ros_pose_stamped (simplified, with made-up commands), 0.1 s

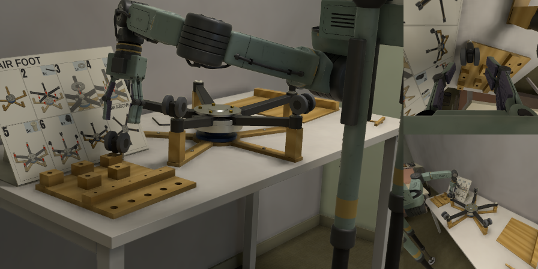R 668 257 130, -8 24 -97, -96 -29 0, 64. Base. Camera -487 1323 513, 62 -74 -26, -76 -65 3
pose: {position: {x: 0.6685, y: 0.2566, z: 0.1305}, orientation: {x: -0.797, y: 0.591, z: 0.104, w: 0.076}}
gripper: {position: 0.0641}
base: {forward: 0.0000, left: 0.0000, turn_left: 0.000}

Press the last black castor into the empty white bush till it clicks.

pose: {position: {x: 0.6685, y: 0.2565, z: 0.1286}, orientation: {x: -0.796, y: 0.591, z: 0.104, w: 0.076}}
base: {forward: 0.0001, left: 0.0000, turn_left: 0.000}
